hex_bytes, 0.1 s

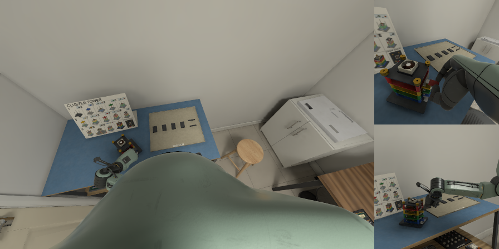R -389 828 274, -31 89 34, 73 -1 69, 3, tips 23 40 128, 24 71 131, 8 54 75, -13 51 67. Base. Camera 941, 0 85 53, 100 0 0

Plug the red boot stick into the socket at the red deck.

83F7FE81E81B8027CEFFF800800800800800800800800800800800800800800800
